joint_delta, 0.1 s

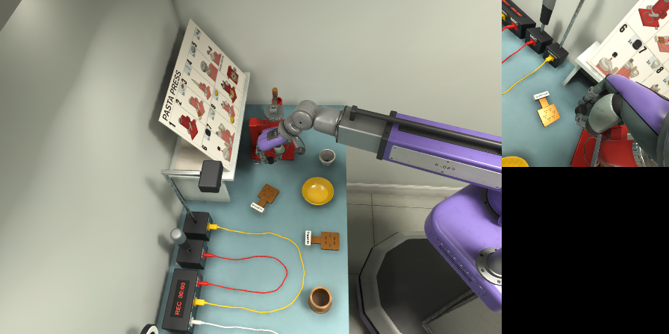R joints -36 88 93 16 -54 -27, 559 443 976, -1 0 -100, 53 84 0, 14, tips 16 32 121, 23 62 122, 7 61 123, -8 28 64, -17 31 56. Torso joints 695. Base. Camera -31 706 1992, 50 -16 -85, -48 -87 -12

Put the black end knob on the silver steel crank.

R543521518515470463486t501518493i499491497m499489495r500500500l501500501 B500500500
